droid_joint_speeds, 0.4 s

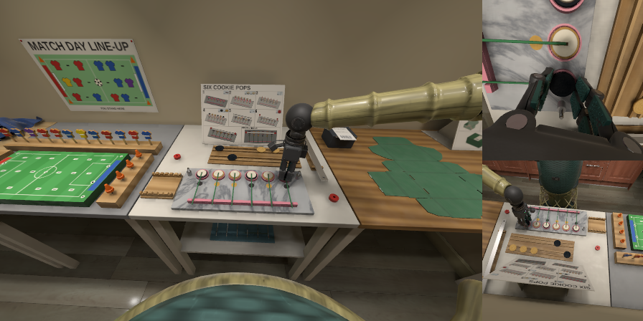R joints 130 44 54 124 -70 -70 -8, 593 -155 51, 1 0 -100, 97 -25 1, 42. Torso joints 466. Camera 135 3 503, 75 3 -66, 4 -100 0

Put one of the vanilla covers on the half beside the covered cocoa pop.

[0.01, -0.01, 0.00, 0.00, 0.00, -0.01, 0.00, 0.49, 0.000]
